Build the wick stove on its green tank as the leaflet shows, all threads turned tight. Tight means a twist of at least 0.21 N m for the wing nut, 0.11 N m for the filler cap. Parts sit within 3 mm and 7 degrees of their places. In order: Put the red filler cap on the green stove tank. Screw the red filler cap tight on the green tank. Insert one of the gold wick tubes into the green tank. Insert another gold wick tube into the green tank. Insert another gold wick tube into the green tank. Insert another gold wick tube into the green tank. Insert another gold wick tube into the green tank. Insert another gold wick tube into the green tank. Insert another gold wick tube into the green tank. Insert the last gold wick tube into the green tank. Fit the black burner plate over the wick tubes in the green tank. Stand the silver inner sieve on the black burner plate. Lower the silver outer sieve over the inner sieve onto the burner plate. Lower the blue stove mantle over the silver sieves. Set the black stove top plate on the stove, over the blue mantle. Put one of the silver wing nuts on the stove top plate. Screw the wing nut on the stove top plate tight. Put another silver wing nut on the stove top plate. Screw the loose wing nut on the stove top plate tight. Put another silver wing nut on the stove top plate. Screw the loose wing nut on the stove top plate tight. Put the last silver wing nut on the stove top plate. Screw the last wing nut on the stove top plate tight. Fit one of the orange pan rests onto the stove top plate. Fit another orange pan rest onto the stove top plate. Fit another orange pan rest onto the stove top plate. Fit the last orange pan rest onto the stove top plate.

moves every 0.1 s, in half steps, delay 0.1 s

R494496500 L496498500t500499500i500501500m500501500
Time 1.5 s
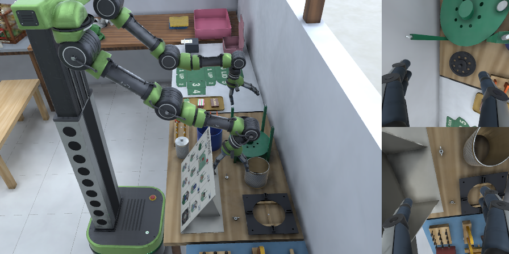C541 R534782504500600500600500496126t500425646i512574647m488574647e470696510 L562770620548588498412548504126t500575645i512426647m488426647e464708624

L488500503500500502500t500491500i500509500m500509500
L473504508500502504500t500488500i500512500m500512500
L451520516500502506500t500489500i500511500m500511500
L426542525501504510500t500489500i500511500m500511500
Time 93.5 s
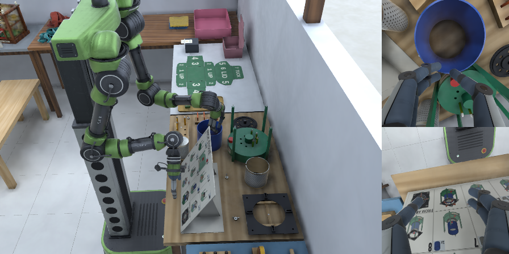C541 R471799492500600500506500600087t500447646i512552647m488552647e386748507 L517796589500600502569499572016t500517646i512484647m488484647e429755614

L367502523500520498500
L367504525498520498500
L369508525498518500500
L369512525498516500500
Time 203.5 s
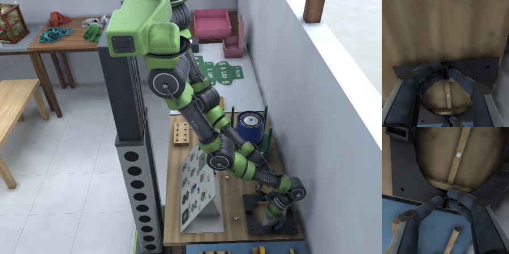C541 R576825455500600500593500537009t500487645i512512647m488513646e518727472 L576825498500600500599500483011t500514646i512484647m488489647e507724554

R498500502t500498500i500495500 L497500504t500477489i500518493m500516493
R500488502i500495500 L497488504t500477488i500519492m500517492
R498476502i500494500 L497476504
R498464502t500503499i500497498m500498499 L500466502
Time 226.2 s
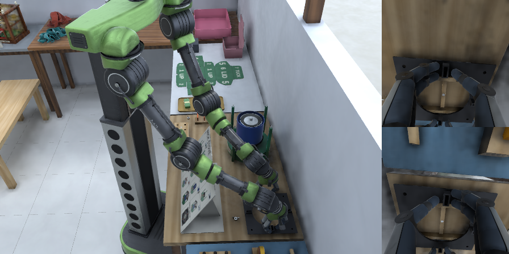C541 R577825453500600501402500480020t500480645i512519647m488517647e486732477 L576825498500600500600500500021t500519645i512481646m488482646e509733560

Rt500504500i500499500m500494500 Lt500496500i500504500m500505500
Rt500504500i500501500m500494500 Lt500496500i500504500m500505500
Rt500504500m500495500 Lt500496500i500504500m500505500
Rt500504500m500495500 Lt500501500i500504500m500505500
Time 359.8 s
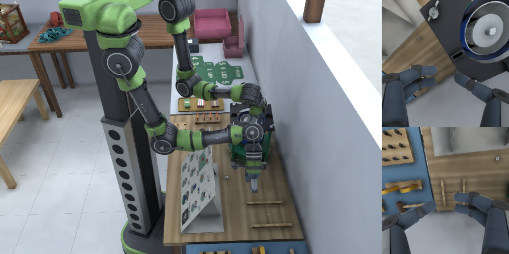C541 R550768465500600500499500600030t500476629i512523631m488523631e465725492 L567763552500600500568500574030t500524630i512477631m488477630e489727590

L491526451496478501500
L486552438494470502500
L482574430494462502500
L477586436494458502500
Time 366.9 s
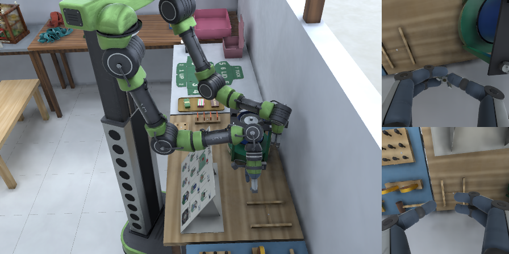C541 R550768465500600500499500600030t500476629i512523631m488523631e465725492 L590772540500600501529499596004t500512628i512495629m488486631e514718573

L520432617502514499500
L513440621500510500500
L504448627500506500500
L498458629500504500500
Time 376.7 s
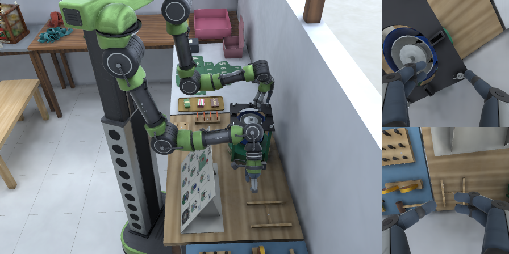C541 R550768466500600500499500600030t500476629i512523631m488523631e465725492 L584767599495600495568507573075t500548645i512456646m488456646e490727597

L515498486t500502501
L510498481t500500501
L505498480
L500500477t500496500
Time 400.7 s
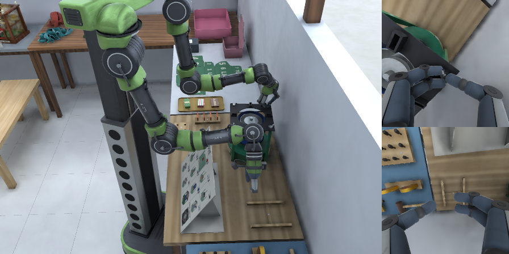C541 R550768465500600500499500600030t500476629i512523631m488523631e465725492 L591773603500600500588500548001t500509627i512488631m488494628e489728597

Lt500490494i500512493
Lm500506498
Lt500489493i500513492m500506497
hold
L496502501500498500500t500491495i500510495m500505498
L496502501500484500500t500497498i500504498m500502499
L496502501500472500500t500501500i500499500m500499500
L496502501500474500500t500502500i500498500m500498500
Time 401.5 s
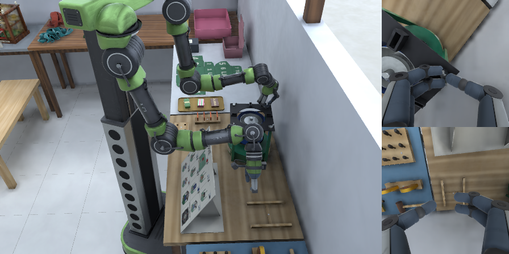C541 R550768465500600500499500600030t500476629i512523631m488523631e465725492 L591773603500600500584500554002t500510627i512488631m488494628e490728597

Lt500504500i500496500m500496500
Lt500505500i500495500m500495500
L496498501t500514502i500490500m500485502
L496488501t500516503m500482503
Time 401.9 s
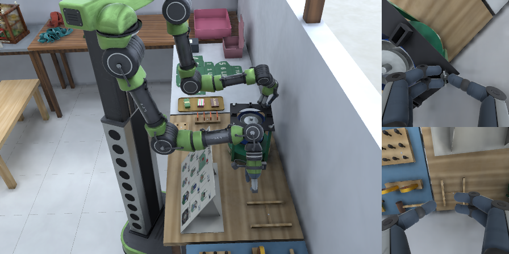C541 R550768465500600500499500600030t500476629i512523631m488523631e465725492 L591774604500600500580500560013t500516627i512483631m488488628e490728597

L498474501t500510503m500488502
L498468499t500503502m500496501
L498470499t500498500
L498480499t500498500i500500499
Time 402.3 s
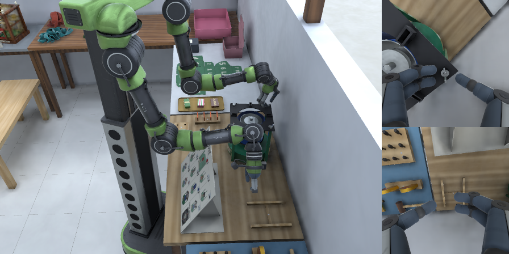C541 R550768466500600500499500600030t500476629i512523631m488523631e465725492 L591770604500600500580500560032t500526630i512477631m488476630e491727597

hold
hold
hold
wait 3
L498504501501506502500t500501500i500499500m500499500
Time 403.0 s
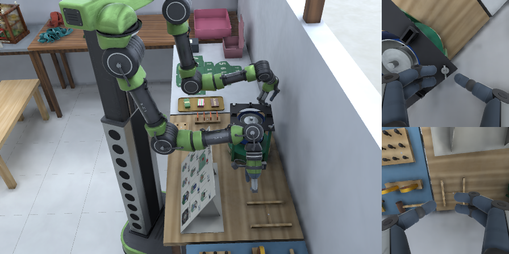C541 R550768465500600500499500600030t500476629i512523631m488523631e465725492 L591768604500600500580500560030t500524629i512477630m488477630e491727597

L498512501501512502500t500496500i500504500m500504500
L498526501t500495500i500505500m500505500
L498534501500506500500
L496526499t500495500i500505500m500505500
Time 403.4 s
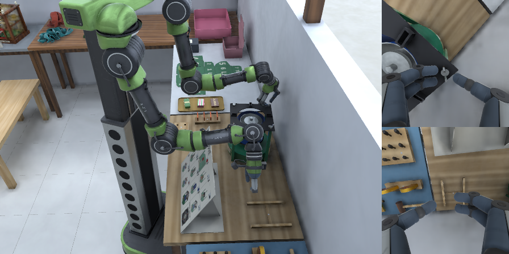C541 R550768465500600500499500600030t500476629i512523631m488523631e465725492 L591772604499600501583501555022t500520629i512481630m488481630e491727597

L498512499t500495500i500505500m500505500
Lt500495500i500505500m500505500
Lt500495500i500505500m500505500
Lt500495500i500505500m500505500
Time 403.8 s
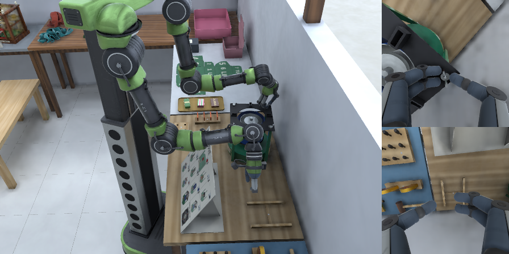C541 R550768465500600500499500600030t500476629i512523631m488523631e465725492 L591774603499600500584500555013t500515629i512486630m488486630e490727597

Lt500501500i500505500m500505500
Li500500501m500505500
L496500501500502500500i500499500m500505500
L498500501500510500500t500499500i500501500m500500499
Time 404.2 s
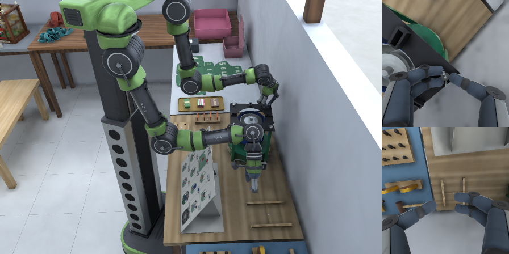C541 R550768465500600500499500600030t500476629i512523631m488523631e465725492 L591774603499600500583500555009t500516630i512488631m488491631e490727597

L498498501499518498500t500492496i500506497m500503497
L498498501499516498500t500486491i500511494m500508494
hold
Lt500490494i500511494m500506497
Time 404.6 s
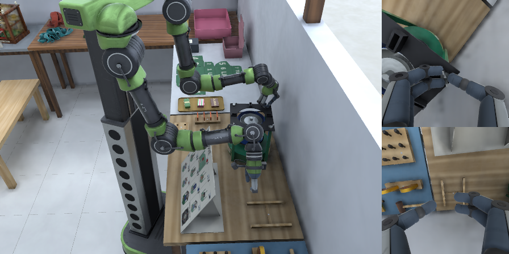C541 R550768465500600500499500600030t500476629i512523631m488523631e465725492 L591774603500600500588500548001t500510626i512488631m488494628e489728597

Lt500493497i500512493
Lt500492496i500513492m500506498
hold
Lt500491495i500514491m500506497
Lt500490495m500507497
L497502503
L497502503501498502500t500492496i500511493m500505497
L497502503501484502500t500497499i500504498m500502499
L497502503501472502500t500501500i500499500m500499500
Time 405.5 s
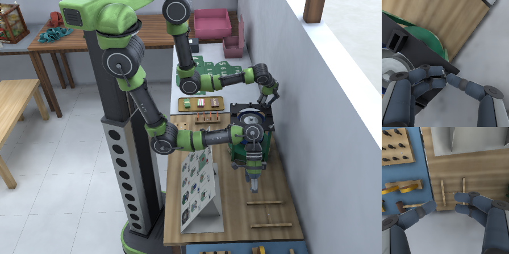C541 R550768465500600500499500600030t500476629i512523631m488523631e465725492 L591773603500600500588500548001t500510627i512489631m488495629e489728597

L497502503500474500500t500502500i500498500m500498500
Lt500504500i500496500m500497500
Lt500505501i500495500m500495500
L496498501t500514502i500490500m500486501
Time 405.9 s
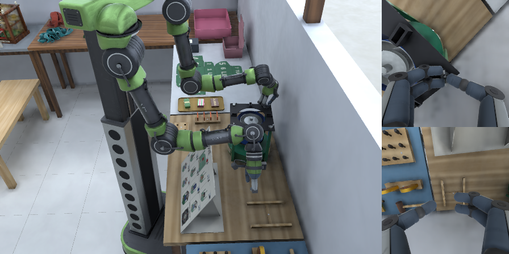C541 R550768465500600500499500600030t500476629i512523631m488523631e465725492 L591773603500600500581500559004t500511626i512487631m488493628e490727597

L496488501t500514502m500482502
L498476501t500508502m500484502
L498468499m500493501
L498470499t500499501m500499501
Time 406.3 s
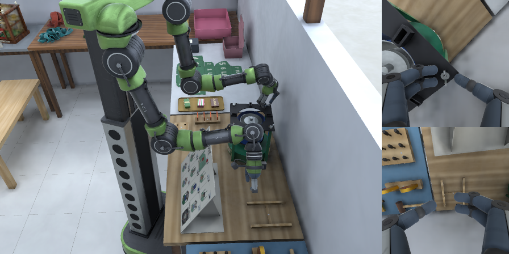C541 R550768466500600500499500600030t500476629i512523631m488523631e465725492 L591771604500600500580500560031t500525629i512478631m488476630e491727597

L498480499
hold
Lm500501500
hold
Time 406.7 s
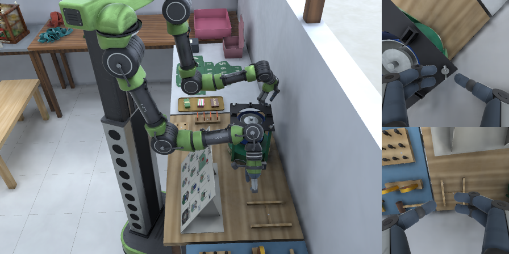C541 R550768465500600500499500600030t500476629i512523631m488523631e465725492 L591768604500600500580500559030t500524629i512477631m488477630e491727597

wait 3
L498504499500506500500t500501500i500499499m500499500
L499512498498512501500t500496500i500505499m500504500
L498524501t500495500m500505500
L498530501i500505500
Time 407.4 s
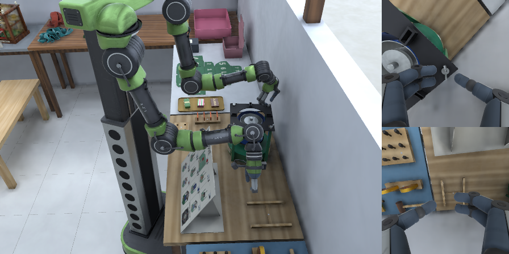C541 R550768465500600500499500600030t500476629i512523631m488523631e465725492 L591770603500600500583500556027t500523629i512479630m488478630e491727597

L496524501500502500500t500495500i500505500m500505500
L498512501t500495500i500505500m500505500
Lt500495500i500505500m500505500
Lt500495500i500505500m500505500
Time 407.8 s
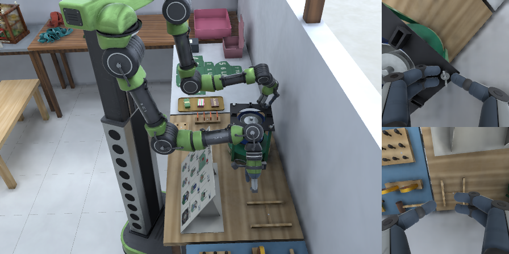C541 R550768466500600500499500600030t500476629i512523631m488523631e465725492 L591774604499600500584501555015t500516629i512485630m488484630e490727597

Lt500495500i500505500m500505500
Lt500501500i500505500m500505500
Lt500501500i500499500m500505500
L498500499500502500500m500505500
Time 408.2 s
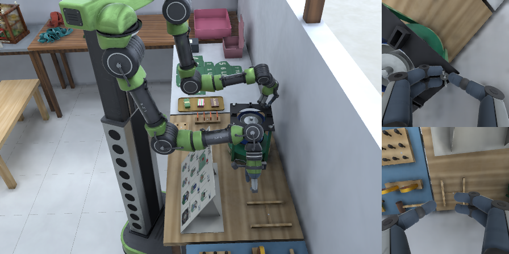C541 R550768465500600500499500600030t500476629i512523631m488523631e465725492 L591774604500600500584501555008t500514630i512488631m488489631e490727597

L498500501500510500500i500501500m500500499
L498500501500518500500t500493496i500506497m500503497
Lt500487492i500511495m500507495
L498498501t500483488i500514492m500511493
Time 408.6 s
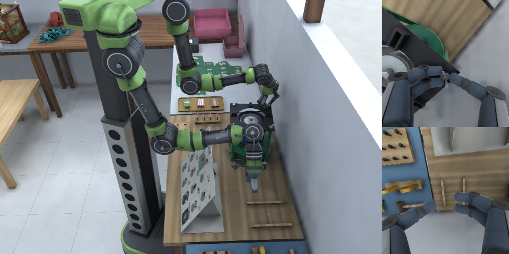C541 R550768465500600500499500600030t500476629i512523631m488523631e465725492 L591774603499600500587501549007t500513629i512488631m488491630e490728597

Lt500486490m500510495
L496500501500502500500t500490494i500515491
hold
Li500515491
Lt500489494
hold
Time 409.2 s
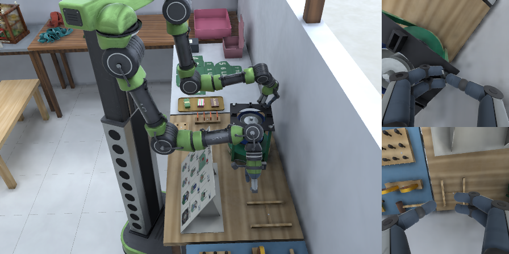C541 R550768465500600500499500600030t500476629i512523631m488523631e465725492 L591773603500600500588500548001t500510626i512489631m488494628e489728597

Li500516490
L496500501500498500500t500492496i500512493m500506497
L496500501500484500500t500497499i500504498m500502499
L496500501500472500500t500501500i500499500m500499500
L497502503500476500500t500502500i500498500m500498500
L497502503500486500500t500504500i500496500m500496500
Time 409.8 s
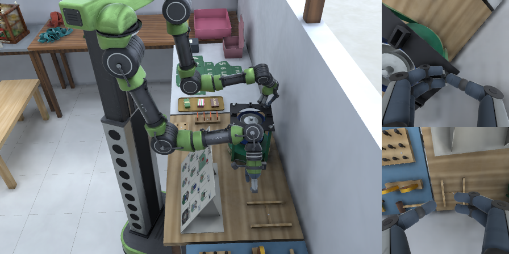C541 R550768465500600500499500600030t500476629i512523631m488523631e465725492 L591773603500600500583500556002t500510626i512488631m488494629e490728597

Lt500505500i500495500m500495500
L496498501t500514502i500490500m500486501
L496486501t500514502m500482502
L498474499t500508503
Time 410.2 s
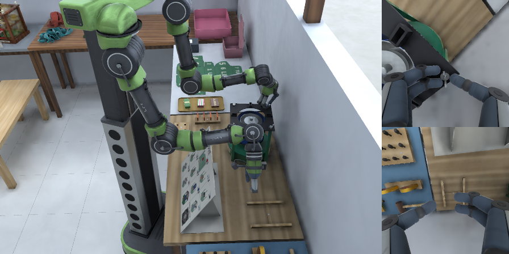C541 R550768466500600500499500600030t500476629i512523631m488523631e465725492 L591773604500600500581500559024t500522628i512480631m488482629e490727597

L499468498i500497499m500494501
L499470498
hold
L498490501m500501501
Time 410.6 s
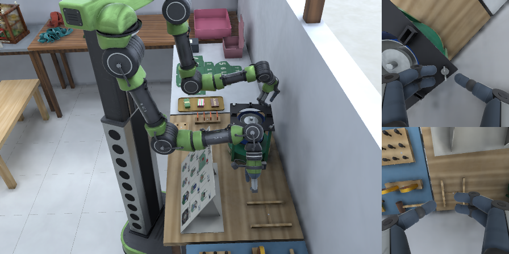C541 R550768465500600500499500600030t500476629i512523631m488523631e465725492 L591769603500600500581500559031t500524630i512477630m488476630e491727597

hold
hold
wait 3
L496506499501506502500t500501500m500499500
L496514499501510502500t500496500i500504501m500505500
